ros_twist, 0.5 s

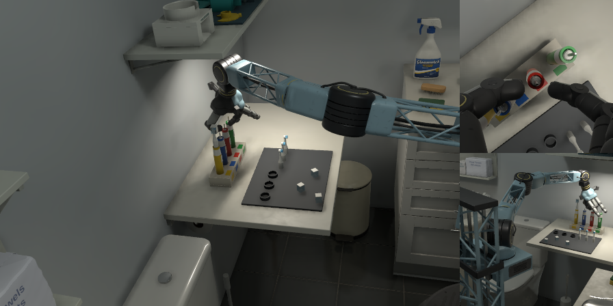R 998 126 993, 33 -17 -93, -34 -94 5, 28, tips 0 -27 158, 30 122 159, 0 24 160, -30 125 157. Base. Camera 35 1268 1800, 55 -65 -52, -81 -58 -12

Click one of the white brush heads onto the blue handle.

twist: {linear: {x: -0.088, y: -0.060, z: 0.028}, angular: {x: 0.00, y: -0.02, z: 0.53}}
gripper: {position: 0.028}
thumb: {thumb_x: 0.000, thumb_y: 0.000, thumb_z: 0.000}
index: {index_x: 0.000, index_y: 0.000, index_z: 0.000}
middle: {middle_x: 0.000, middle_y: 0.000, middle_z: 0.000}
ring: {ring_x: 0.000, ring_y: 0.000, ring_z: 0.000}
cmd_vel: {linear: {x: 0.000, y: 0.000}, angular: {z: 0.000}}
